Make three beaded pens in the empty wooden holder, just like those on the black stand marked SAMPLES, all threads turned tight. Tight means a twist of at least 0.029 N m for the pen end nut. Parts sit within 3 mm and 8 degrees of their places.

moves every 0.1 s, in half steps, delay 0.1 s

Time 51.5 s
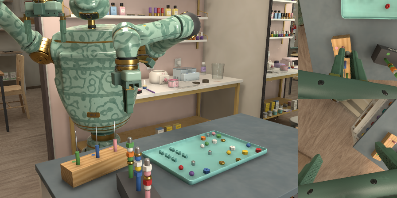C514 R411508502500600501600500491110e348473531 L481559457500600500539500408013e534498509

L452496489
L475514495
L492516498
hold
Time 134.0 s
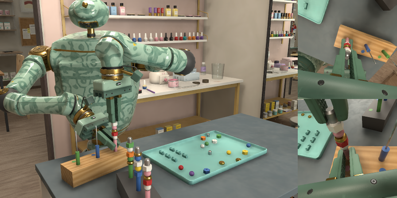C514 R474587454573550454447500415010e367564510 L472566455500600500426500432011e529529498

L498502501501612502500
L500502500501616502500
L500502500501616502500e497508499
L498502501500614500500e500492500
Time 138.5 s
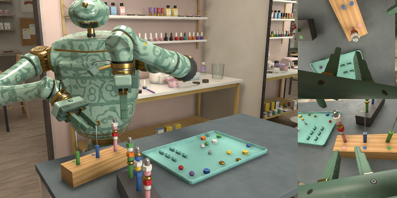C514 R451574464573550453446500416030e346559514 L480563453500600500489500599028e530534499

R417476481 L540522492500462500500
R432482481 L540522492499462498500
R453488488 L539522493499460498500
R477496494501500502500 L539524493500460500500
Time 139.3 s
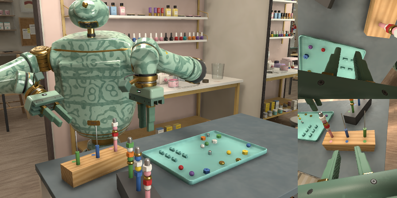C514 R434569460573550454447500415030e331552520 L497571449500600501437500578028e539537504

L539522493500462500500
L539522493498462501500
L539522493497462499500
L539522493499462498500
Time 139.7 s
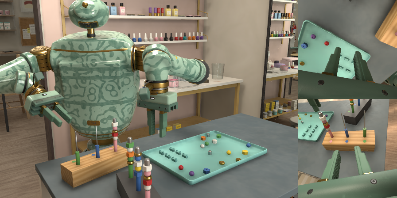C514 R434569460573550454447500415030e331552520 L505576447500600500419500558028e543538507

L540522492500460500500
L539522490500462500500
L539522493500462500500
L537522494500462500500
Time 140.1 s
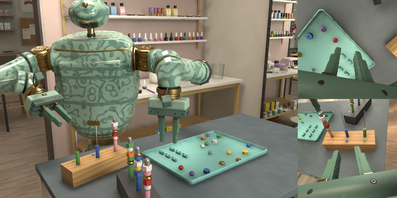C514 R434569460573550454447500415030e331552520 L513580445500600500406500533028e545539509

L539522493499462498500
L539522490499462498500
L540522492499460498500
L539520493500460500500
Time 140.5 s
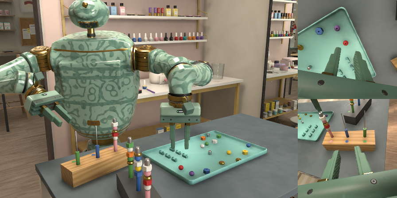C514 R434569460573550454447500415030e331552520 L521584443500600500400500506028e547540510

L539520493500462500500
L538522491499462498500
L538524491499462498500
L539522493499462498500
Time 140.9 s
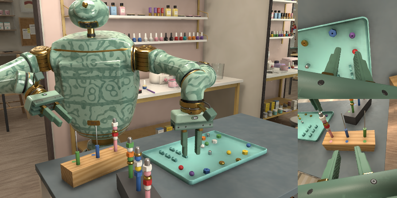C514 R434569460573550454447500415030e331552520 L529588441500600500403501478028e548541511

L539522493498462501500
L539520493498464501500
L534518494499466498500
L525514495499474498500
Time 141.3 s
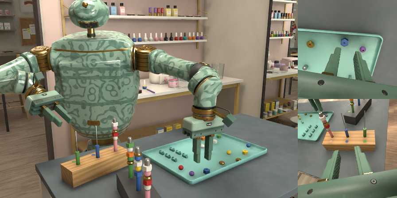C514 R434569460573550454447500415030e331552520 L537593439500600500412500453028e548542511

L517510496499482498500
L509506499500492500500
hold
hold
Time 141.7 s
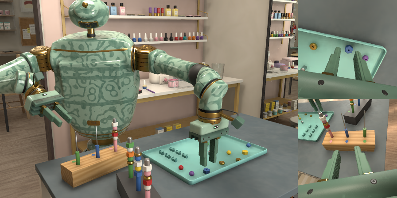C514 R434569460573550454447500415030e331552520 L540594438500600500418500443028e547543511

hold
L497510499
L496518501
L496526501
L497528499
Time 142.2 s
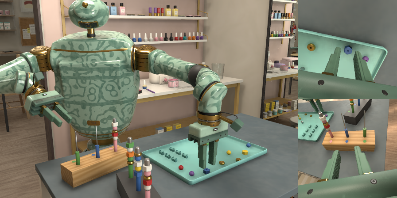C514 R434569460573550454447500415030e331552520 L540596438500600500418500443028e547543511

L500526500
L500522500
hold
L498504501
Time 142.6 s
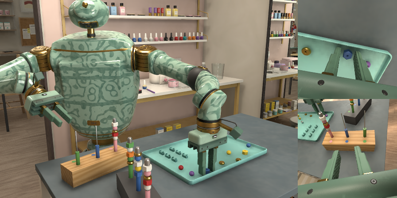C514 R434569460573550454447500415030e331552520 L540601438500600500418500443028e546546511

hold
L501502502500500500472
hold
hold
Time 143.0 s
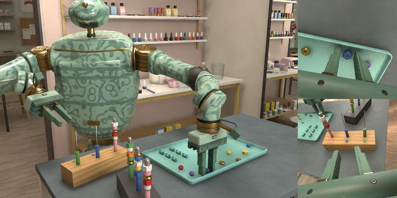C514 R434569460573550454447500415030e331552520 L540601438500600500418500443028e546546511

hold
hold
hold
hold
hold
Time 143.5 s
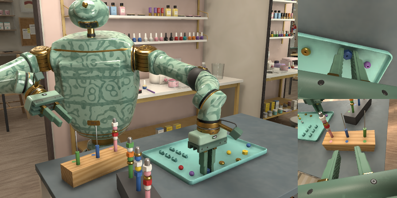C514 R434569460573550454447500415030e331552520 L539601438500600500418500443016e546546511

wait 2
L498484501
L496466501500498500500
L479452502500492500500
L459448504500482500500
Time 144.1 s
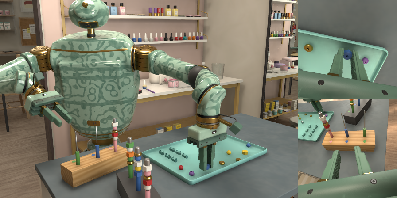C514 R434569460573550454447500415030e331552520 L539597438500600500418500442016e547544511

L435450503500472500500
L417454506500466500500
L408458507500462500500
L408458507500460500500
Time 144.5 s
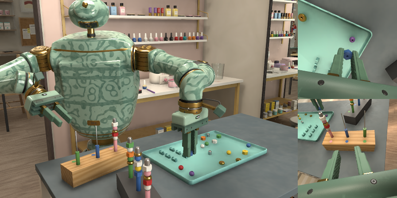C514 R434569460573550454447500415030e331552520 L525586439500600499432500427016e546540510

L405458506501460502500
L407458505501462502500
L407458505500462500500
L408458507500460500500
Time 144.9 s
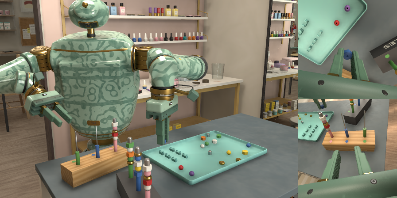C514 R434569460573550454447500415030e331552520 L505577440500600500455500411016e541534505

L406458508500460500500e453450474
L408458507501460502500
L408456507500462500500
L408458507500462500500
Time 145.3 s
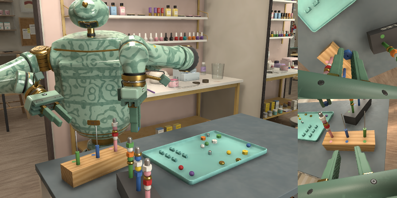C514 R434569460573550454447500415030e331552520 L486568442500600500482500402016e532526500

L407458505500460500500
L410460506500460500500
L420464506500466500500
L432474507498472501500
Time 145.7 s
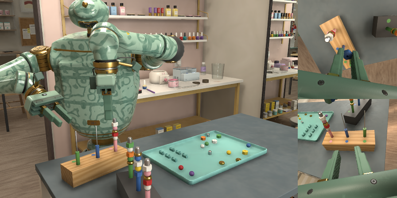C514 R434569460573550454447500415030e331552520 L467559443501600500511500401016e519517496

L459496504498482501500
L479514502501490502500
L491516501501496502500
L498508501
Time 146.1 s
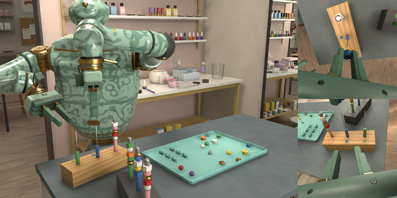C514 R434569460573550454447500415030e331552520 L459558444500600501522500403016e511514495

hold
hold
L502514503
L504524502
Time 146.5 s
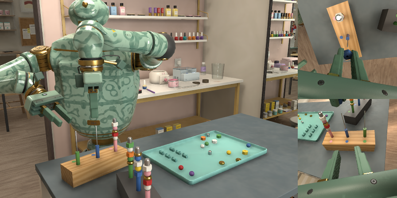C514 R434569460573550454447500415030e331552520 L459559444500600500522500403016e511515495

L504530502
L502530503
L502526503
L501518502
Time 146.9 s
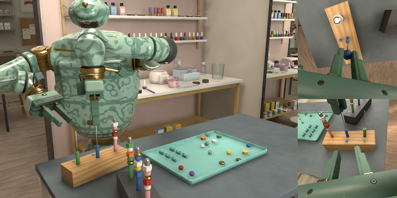C514 R434569460573550454447500415030e331552520 L460565444500600500522500402016e512518494

hold
hold
hold
L501516502
L501534502
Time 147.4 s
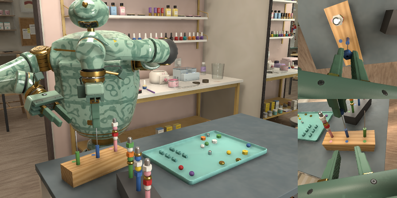C514 R434569460573550454447500415030e331552520 L460566444500600500522500402016e513519494

L500552500
L500558500
L500552500
L501542502499500498510
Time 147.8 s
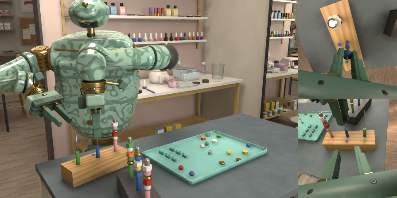C514 R434569460573550454447500415030e331552520 L460575444500600500522500402016e513524494

L501524502
L499510503
hold
hold
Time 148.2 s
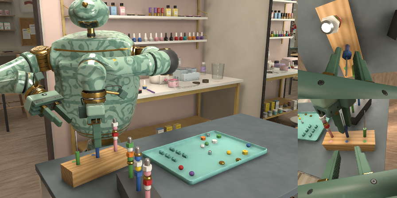C514 R434569460573550454447500415030e331552520 L460581444501600500522500402026e514528493

hold
hold
L500486500
L500466500
L500434500
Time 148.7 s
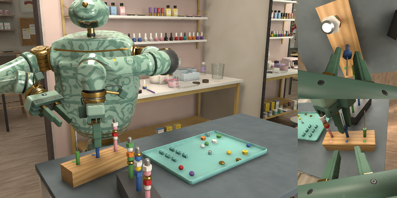C514 R434569460573550454447500415030e331552520 L460580444501600500522500402026e514527493

L504414502
L524416508
L551436514
L580466521501500502500
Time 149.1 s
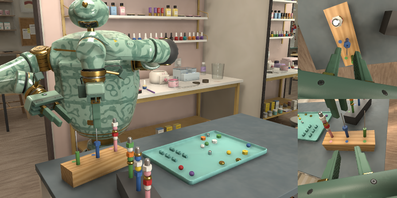C514 R434569460573550454447500415030e331552520 L462564444501600500522499402026e514518495

L598492527
L607514529
L607526529
L607536529
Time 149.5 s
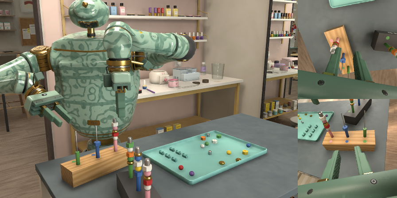C514 R434569460573550454447500415030e331552520 L480560449500600500522500402026e531517501

L606542527
L604544528
L601544528
L601544528
